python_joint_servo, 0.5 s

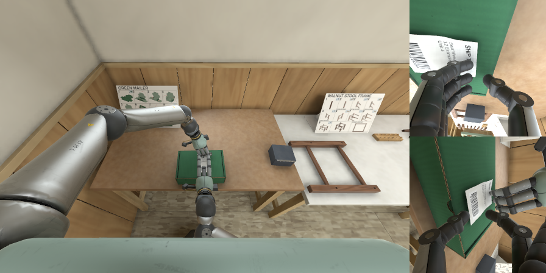R joints -5 9 -65 103 65 -34 -2, 440 6 906, 83 4 -55, 55 0 83, 24, tips 0 -22 145, 23 102 129, 0 20 147, -23 102 129. L joints 77 11 -111 62 -48 14 -33, 580 -9 890, -5 -36 -93, 100 3 -6, 15, tips 0 17 145, 23 -16 146, 0 -16 146, -23 -15 146. Torso joints 883. Base. Head 0 52. Camera 125 1 1603, 62 0 -78, 0 -100 0
right.servo_j([-0.088, 0.154, -1.142, 1.797, 1.137, -0.590, -0.042])
right.gripper.move(0.024)
right.move_thumb(0.000, -0.022, 0.145)
right.move_index(0.023, 0.102, 0.129)
right.move_middle(0.000, 0.020, 0.147)
right.move_ring(-0.023, 0.102, 0.129)
left.servo_j([1.342, 0.199, -1.937, 1.087, -0.832, 0.242, -0.571])
left.gripper.move(0.015)
left.move_thumb(0.000, 0.017, 0.145)
left.move_index(0.023, -0.016, 0.146)
left.move_middle(0.000, -0.016, 0.146)
left.move_ring(-0.023, -0.015, 0.146)
torso.move(0.883)
base.move(0.000, 0.000, 0.000)
head.move(0.002, 0.900)

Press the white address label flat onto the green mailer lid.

right.servo_j([-0.130, 0.299, -1.150, 1.983, 1.097, -0.635, -0.071])
right.move_ring(-0.023, 0.103, 0.129)
left.servo_j([1.346, 0.229, -1.924, 1.137, -0.822, 0.216, -0.566])
left.gripper.move(0.016)
left.move_thumb(0.000, 0.018, 0.145)
left.move_index(0.023, -0.022, 0.151)
torso.move(0.882)
head.move(0.002, 0.898)
